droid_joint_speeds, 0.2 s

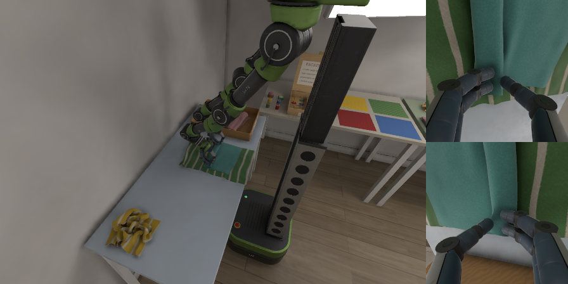R joints -16 29 22 14 -106 13, 391 -92 839, -29 1 -96, 96 0 -29, 10, tips 0 -14 146, 12 13 146, -12 14 146. L joints -16 26 28 14 -109 14, 383 93 838, -29 0 -96, -96 0 29, 8, tips 0 13 146, 12 -12 147, -12 -13 147. Torso joints 844. Base. Camera 53 902 1760, 27 -70 -66, -93 -36 0

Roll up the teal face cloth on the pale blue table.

[0.00, -0.05, 0.11, 0.00, -0.01, 0.00, 0.94, 0.000, -0.005, 0.000, 0.000, 0.006, 0.000, 0.000, 0.009, 0.005, 0.00, 0.09, -0.18, -0.01, 0.09, -0.03, 0.98, 0.000, 0.000, 0.000, 0.000, 0.001, 0.000, 0.000, 0.003, 0.000, 0.000, 0.000, 0.000, 0.00]
